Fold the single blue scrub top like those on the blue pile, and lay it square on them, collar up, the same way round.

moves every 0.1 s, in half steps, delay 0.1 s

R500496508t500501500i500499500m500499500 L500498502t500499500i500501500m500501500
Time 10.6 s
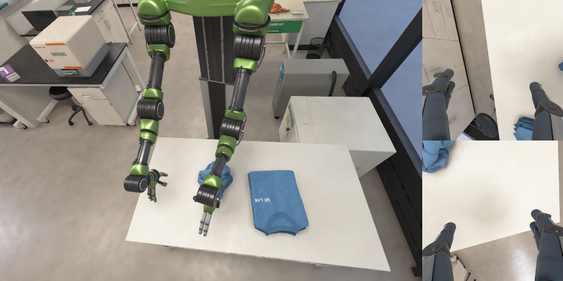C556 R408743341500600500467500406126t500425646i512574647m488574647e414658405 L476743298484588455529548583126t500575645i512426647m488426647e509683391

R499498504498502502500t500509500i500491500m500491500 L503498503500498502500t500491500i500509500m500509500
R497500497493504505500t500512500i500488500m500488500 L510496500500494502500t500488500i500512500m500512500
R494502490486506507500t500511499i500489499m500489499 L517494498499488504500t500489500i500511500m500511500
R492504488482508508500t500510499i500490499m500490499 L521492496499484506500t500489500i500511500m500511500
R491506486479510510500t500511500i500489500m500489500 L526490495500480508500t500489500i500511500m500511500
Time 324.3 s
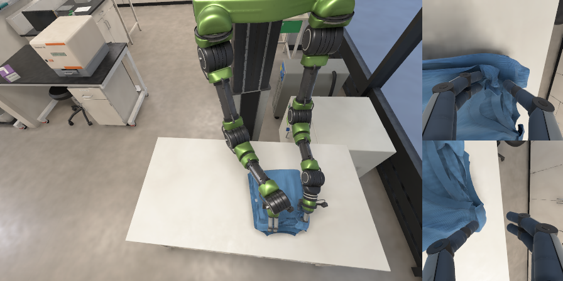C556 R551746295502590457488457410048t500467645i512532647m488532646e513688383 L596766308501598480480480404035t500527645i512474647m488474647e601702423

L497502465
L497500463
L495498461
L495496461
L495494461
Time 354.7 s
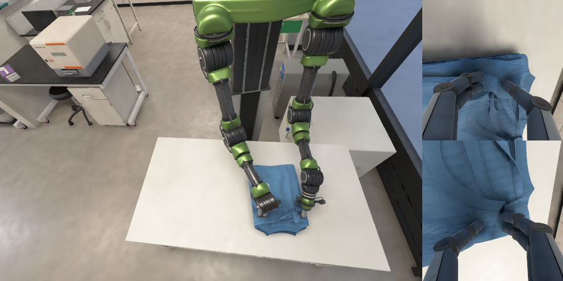C556 R544768315500598481490482402028t500477646i512523646m488522647e510691387 L595768315500599490483490402028t500522646i512477646m488477647e601702424

R501500496t500505500i500495500m500495500 L499498494t500495500i500504500m500505500
R501500496t500505500i500494500m500495500 L499500494t500494500i500504500m500505500
R501500496t500505500i500494500m500495500 L501500496t500495500i500504500m500506500
R499500496t500505500i500494500m500495500 L501500496t500494500i500504501m500506500
R499500496t500505500i500494500m500494500 L501500496t500494500i500504501m500506500
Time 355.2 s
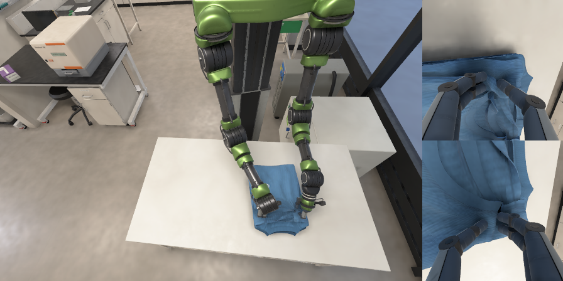C556 R544769314500598481490482402014t500484646i512516647m488515647e511691386 L595768314500599490483490402015t500515646i512482646m488483647e601702422

R499500496t500505500i500494500m500494500 L499500496t500494500i500505500m500507499
R501500496t500505500i500494500m500494500 L499500496t500494499i500507499m500507499
R501498496t500506500i500494500m500494500 L499498496t500494499i500507499m500507499
Rt500506500i500494500m500494500 L501498496t500494499i500506499m500506499
Rt500506500i500494500m500494500 Lt500495500i500506500m500507500
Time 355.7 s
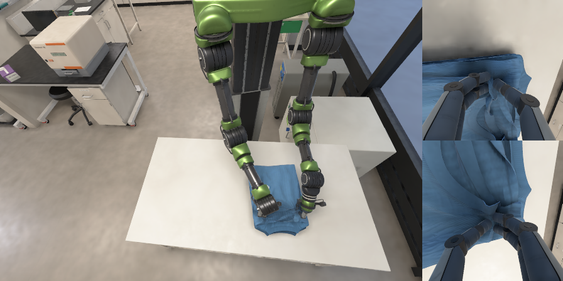C556 R544769313500598481490481402000t500491646i512507647m488507647e511690384 L595768313500599490483490402002t500508646i512488647m488489647e601701421

Rt500506499i500493499m500494499 Lt500494500i500506500
Rt500505498i500495498m500496498 Li500506500m500508499
Rt500512494i500490495m500491495 Li500507499m500507498
Rt500518491i500485493m500487494 Lt500497499i500508499m500504498
Rt500519490i500484492m500486493 Lt500490496i500507497m500510496
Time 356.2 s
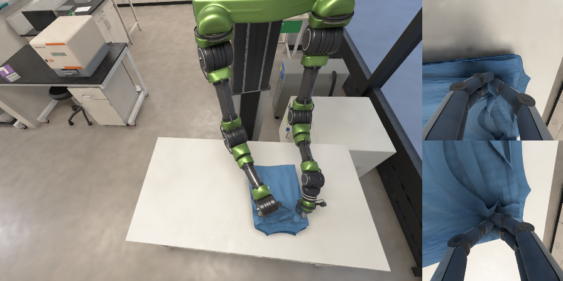C556 R544769313500598481490481402000t500494646i512506648m488502646e511690384 L596768312500599490483490402000t500505647i512494648m488491649e601701421

Rm500488494 Lt500484492i500511495m500515494
Lt500480489i500514492m500518492
hold
Li500511494
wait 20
R500496500498502500500 L500496500
R500492500496502499500 L500492500498500500500
R500486500494500499500 L502486498
R498482500492500499500 L502484498496500499500
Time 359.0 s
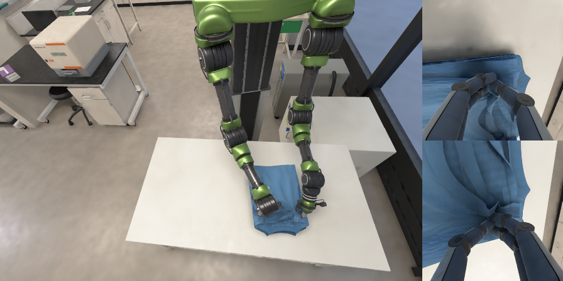C556 R544768313500598481489481402000t500495646i512506648m488500646e511690385 L596767312500599490483490402000t500503646i512498646m488491648e601701421

R498482498492500499500 L505484497
R501484496492500499500 L505484497496500499500
R501486492492498501500 L507486493
R501488490492498501500 L507486491
R502488488492498501500 L510490489498500500500
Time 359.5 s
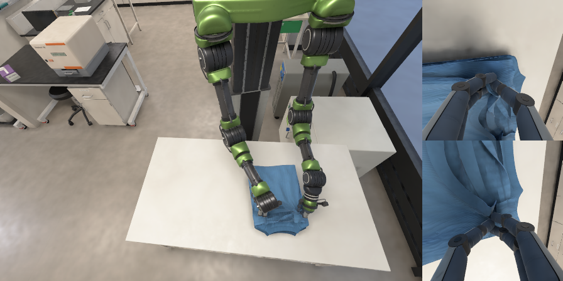C556 R544765312501597475490476404000t500495645i512506648m488500646e510692388 L596765311500599488483488402000t500503646i512498646m488491648e601701422

R502490486492498499500 L510490487
R502492486492498499500 L508492489496500499500
R500494488 L508494489
R499496494496500501500
hold
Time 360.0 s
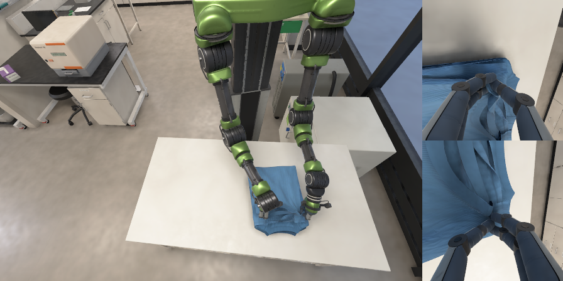C556 R545763308501595470491470405000t500495645i512506648m488500646e510692388 L598763308501599486483486402000t500503646i512498646m488491648e601701420

hold
hold
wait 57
R500498498 L500498498
R501498494498500500500 L503498496
R499498490498498500500 L503498492
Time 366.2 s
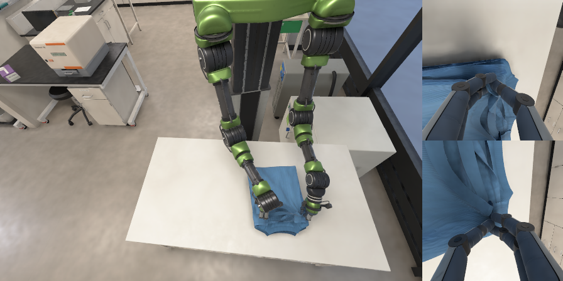C556 R545763308501595469491469405000t500495645i512506648m488500646e510692388 L599763308501599486483486402000t500503646i512498646m488491648e601701419

R500500488 L505498491498500500500
R500500486498498500500 L506498489
R500500484496498499500 L506500487496500499500
R500500484 L506500487
R498500484496498499500 L506502487496500499500
